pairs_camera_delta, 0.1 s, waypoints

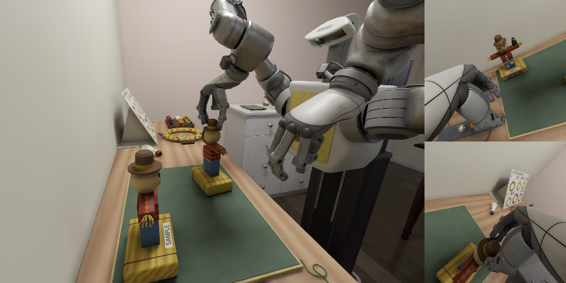R 0 -60 602, -5 94 33, -69 -27 67, 40, tips 14 22 134, 26 79 135, 7 79 135, -11 44 71. L 142 47 365, -9 90 42, 90 -11 43, 32, tips 15 -26 134, 26 -75 136, 7 -75 135, -11 -43 71. Base. Camera 1156, 3 -95 -31

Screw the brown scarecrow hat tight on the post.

R: position x=+0 y=+0 z=-1 rotation rx=+1.4 ry=-36.1 rz=-11.9 grip=-1 thumb thumb_x=+0 thumb_y=+0 thumb_z=+0 index index_x=+1 index_y=+0 index_z=+0 middle middle_x=+0 middle_y=+0 middle_z=+0 ring ring_x=+0 ring_y=+0 ring_z=+0 | L: position x=+1 y=+0 z=+0 rotation rx=-0.8 ry=+0.0 rz=-0.4 grip=-1 thumb thumb_x=+0 thumb_y=+0 thumb_z=+0 index index_x=+0 index_y=+0 index_z=+0 middle middle_x=+0 middle_y=+0 middle_z=+0 ring ring_x=+0 ring_y=-1 ring_z=+0 | base forward=+0 left=+0 turn_left=+0.0
